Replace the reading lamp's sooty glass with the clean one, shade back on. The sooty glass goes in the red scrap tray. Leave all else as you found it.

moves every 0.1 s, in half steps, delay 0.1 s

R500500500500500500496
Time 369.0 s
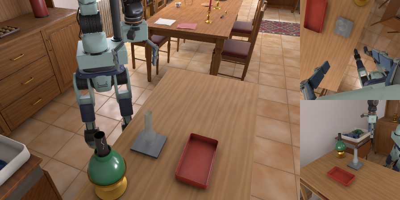C538 R483608447500600500402500479138e432500506

R494500487
R488500465498500500488
R481502438496500498500
R472504415494500499489
R466504401494500499500
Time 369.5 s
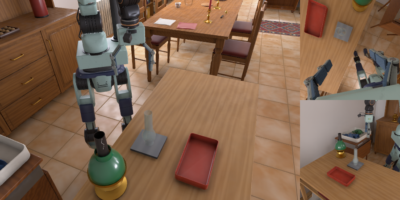C538 R479609434500600497402500479120e432502500

R466504395494500499489
R466504395492500499500
R464504393492500499489
R464502395492500497500
R466504395492500497490
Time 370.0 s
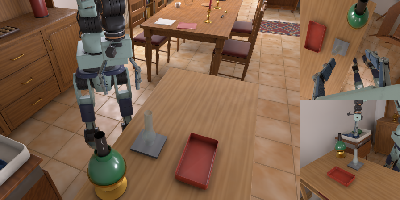C538 R469609402502600492402500478100e431509484

R466504397492502499500
R466504395492502499490
R466502395492500499500
R466502395490500499493
R472502411492500499500
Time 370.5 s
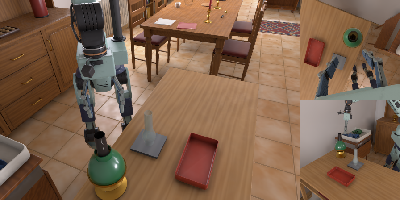C538 R460610376503599486402500479081e430521466

R478502434494500499500
R487502461
hold
hold
hold
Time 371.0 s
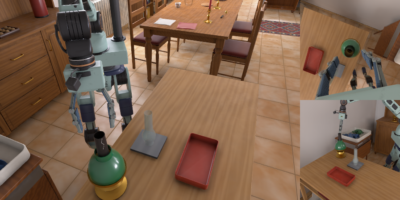C538 R457611367503599484402500479081e429527461

R502502500
R502518498
R502538498
R504560496
R503576494
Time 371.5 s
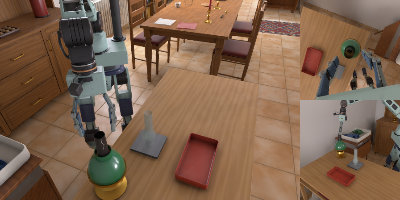C538 R458618366503599484402500479081e430529459

R503582494
R503578494498500498500
R504562496
R502548498
R502526500
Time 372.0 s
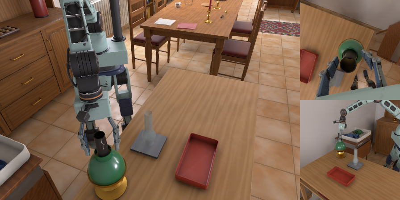C538 R459637364504598483402500479081e431536454

hold
hold
R500498500500498500463
hold
hold
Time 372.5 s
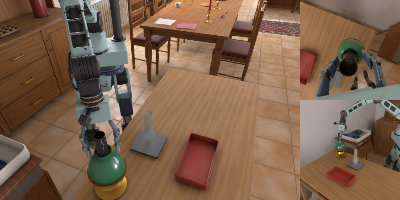C538 R459638365504598483402500478071e431536454

hold
hold
hold
hold
R500494500
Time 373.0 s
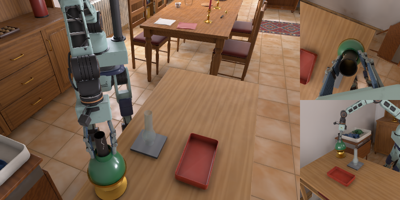C538 R459638365504598483402500478056e431536454

R500486500e494498501
R500482498e494496503
R498484498e498496502
R500488500e498496502
hold
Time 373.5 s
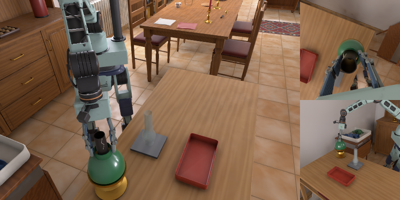C538 R459635364504598483402500478056e430535454

hold
hold
R500478500
R500452500
R500422500
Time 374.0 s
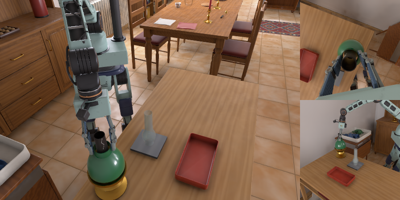C538 R459630364504598483402500478056e430534455

R500402500
R500390500
R500390500500496500500
R500392500500492500500
R502396504500488500500
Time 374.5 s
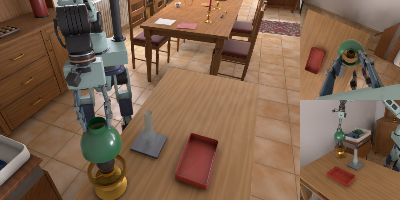C538 R459602365505598483403500475056e430528460

R516408516500486500500
R532432535500486500500
R551470555500486502500
R567502571500484500500
R571522578500486500500
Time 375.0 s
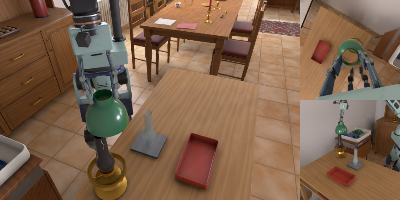C538 R469588376507598484408500462056e432520469

R569526579500488500500
R569528579502488500500
R569530579502488500500
R571530578502486500500
R571528578502486500500
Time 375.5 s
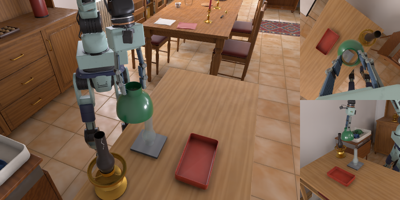C538 R488596398508598484413500451056e436512481

R569528579500488500500e511488523
R567530577500488500500e510490521
R567532575502488500500
R569534577502486500500
R567544573500486500500
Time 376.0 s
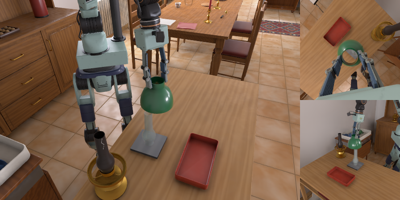C538 R507605419510598486419499441056e440509486

R562554569500486498500
R555568562502486498500
R549578555502486500500
R542586548502486500500
R535592542500486500500
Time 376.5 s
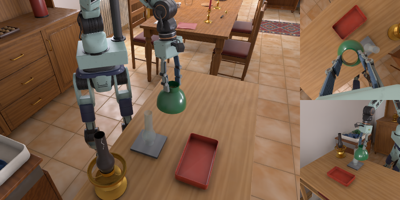C538 R523628436512599488429500430056e449513484

R528598533500488498500
R525600527500488498500
R521602526500488500500
R519596524500488500500
R516578520500490500500
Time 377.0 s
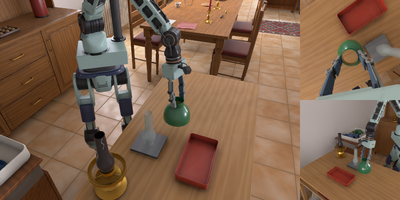C538 R529653443513598489437500423056e462524477

R512560515500494500500
R505548507500496500500
R500540502
R498522498
hold
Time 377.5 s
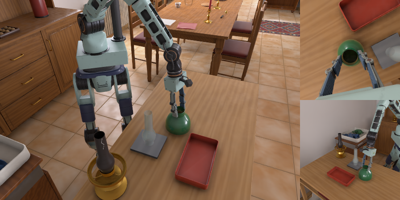C538 R531665445514598489439500420056e468530474

R500502500
hold
R500504500500500500526
hold
hold
hold
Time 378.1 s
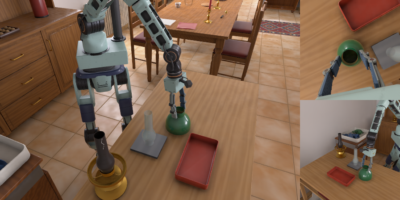C538 R531666445514598489439500421079e468530474

hold
hold
R500496500
R500478500500502500500
R498454498500504500500
R491428493498510500497
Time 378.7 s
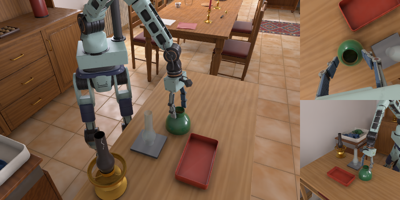C538 R530660445514598489438500421082e466527476

R484412482498516498495e454454521
R465416462500516498500e445460510
R445430440500516500500e444468504
R438440431498518500500
R438442431498518500497
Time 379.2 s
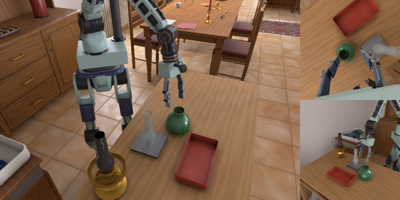C538 R520640433513598485427499432077e452517480

R437440429498516498500
R438442431498516498500
R438442433498516500500
R438440431498518500496
R438442431498518500500
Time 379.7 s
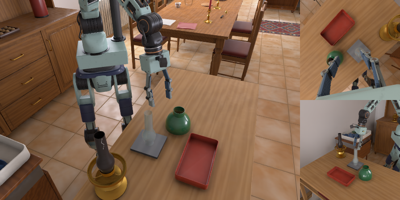C538 R504625416512598482418499443073e441512482

R433446429498516500500
R431452425498516500500
R433460425498518498496
R431470421498518498500
R426478420498518500500
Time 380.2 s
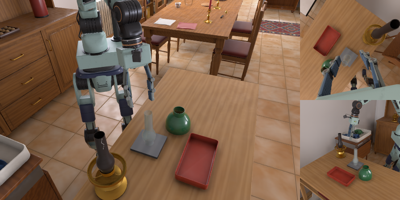C538 R486611396510597479410500457066e434512479

R424488418498518500500
R426496420498518498497
R426506420496518498500
R429512424496516500500
R445514440498512500500
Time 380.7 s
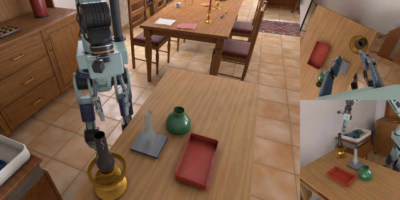C538 R463610372506597476403500475063e429520468

R461510458498508500500
R479504478498506500500
hold
R502500500
hold
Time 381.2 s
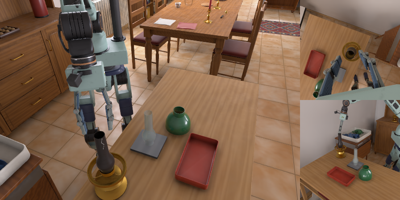C538 R458611366506597475402500479063e428523464

R500502500
R500516500
R502536498
R502558496
R504568496
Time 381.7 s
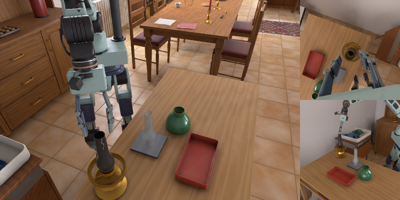C538 R458617365505597475402500479063e429525462

R502560498
R502542498e494514487
R500522500
hold
R500500500
